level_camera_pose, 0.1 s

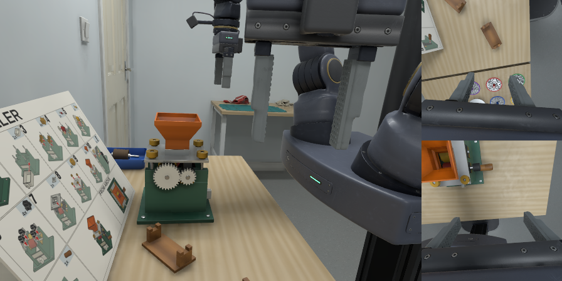R 32 44 750, -1 100 -1, -14 0 99, 110. L 82 52 237, 0 100 0, 99 0 -12, 60. Base. Camera 345, 2 27 96, 100 -6 0
R508511437499600499486500599110 L521513309500600500599500488060 B500500500

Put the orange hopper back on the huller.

R508511438500600500486500599110
